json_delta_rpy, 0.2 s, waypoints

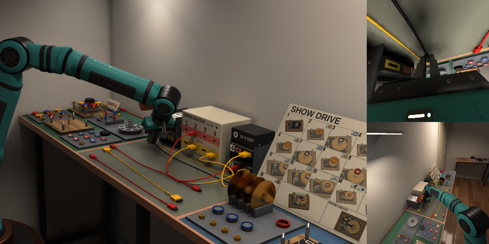R 520 -497 31, 25 52 -82, -91 42 -1, 10. Camera -761 -1619 576, 77 58 -27, 61 -79 3

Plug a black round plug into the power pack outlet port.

{"arm": {"position": {"x": -14.4, "y": 91.8, "z": 120.6}, "rotation": {"roll": -0.1, "pitch": 0.2, "yaw": -10.5}, "grip": 0.00}}
